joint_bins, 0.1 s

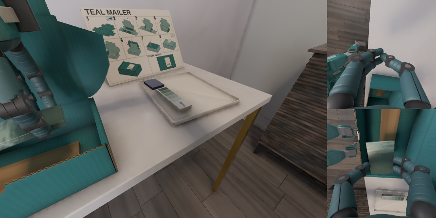R joints 95 32 -75 100 88 -88 83, 401 19 123, -1 0 -100, 100 8 -1, 50, tips 0 -34 145, 12 33 146, -12 33 146. L joints 65 98 -62 119 95 -76 -135, 367 390 124, 0 1 -100, 99 12 0, 0, tips 0 5 144, 12 -4 146, -12 -3 146. Torso joints 471. Base. Head -33 36. Camera 181 -48 238, 68 -45 -58, -55 -83 0

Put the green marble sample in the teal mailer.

131 115 128 111 129 129 130 70 128 128 128 128 128 128 128 128 128 128 128 128 128 128 128 128 0 128 128 128 128 128 128 128 128 128 128 128 128 128 128 128
